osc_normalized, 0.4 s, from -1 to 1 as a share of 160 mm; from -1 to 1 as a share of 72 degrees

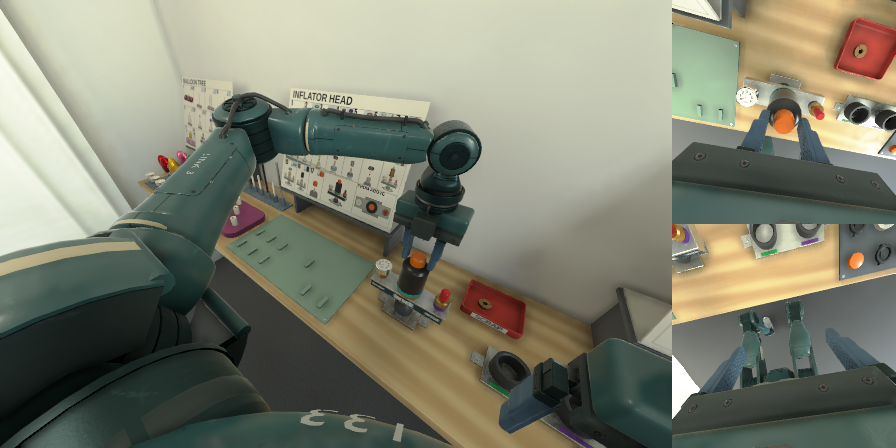R 243 -99 215, 0 0 -100, 0 -100 0, 110. L 438 114 171, 0 -1 -100, -1 -100 1, 40. Base. Camera 98 53 480, 63 49 -60, 61 -79 0

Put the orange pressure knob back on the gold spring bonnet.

[0.000, 0.000, 0.000, 0.000, 0.000, 0.000, -1.00, -0.030, -0.006, 0.214, 0.000, 0.000, 0.000, 0.27, 0.000, 0.000, 0.000]
